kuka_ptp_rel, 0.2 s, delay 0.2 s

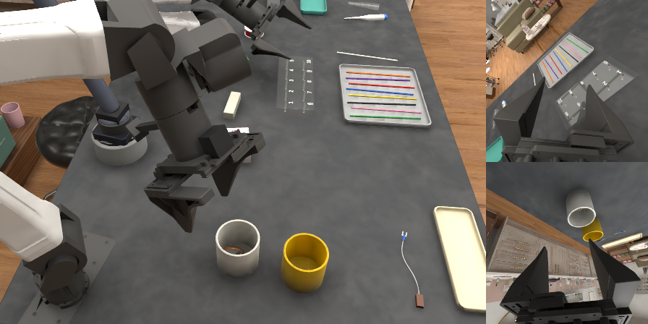R joints 38 -21 116 70 116 53, 256 -202 151, 47 -20 -86, 32 95 -4, 75. L joints -39 -76 170 32 53 113, 279 304 117, 88 -6 -47, -38 -70 -61, 75. Camera 408 -547 622, -19 67 -72, 96 28 1

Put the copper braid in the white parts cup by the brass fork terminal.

R: PTP_REL {A1 0.10, A2 -0.09, A3 0.00, A4 0.27, A5 0.03, A6 0.05}
R: GRIP(74.8)
